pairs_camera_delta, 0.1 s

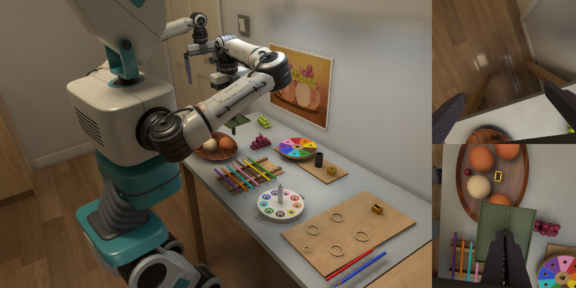R 60 -106 1226, 9 87 49, 86 -32 39, 3. L -52 -305 1545, 9 86 50, 94 -24 24, 128. Base. Camera 702, -9 -86 -50

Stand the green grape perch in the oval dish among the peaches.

R: position x=-38 y=-14 z=+35 rotation rx=+0.4 ry=-0.1 rz=+0.0 grip=-3 | L: position x=+0 y=+0 z=+0 rotation rx=+0.0 ry=+0.0 rz=+0.0 | base forward=+0 left=+0 turn_left=+0.0
